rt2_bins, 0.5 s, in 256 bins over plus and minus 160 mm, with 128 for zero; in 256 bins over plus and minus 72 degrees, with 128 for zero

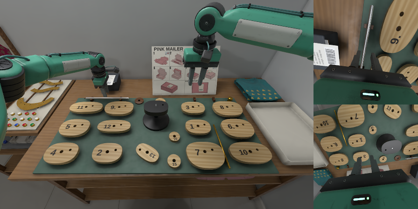R 579 -145 1092, 1 0 -100, -1 100 0, 26. L 775 304 874, -1 0 -100, -100 0 1, 32. Base. Head 0 44. Camera 139 0 1397, 72 0 -70, 0 -100 0

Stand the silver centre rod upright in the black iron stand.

0 127 128 128 128 128 128 195 131 131 117 128 128 128 181 128 128 128 128 128
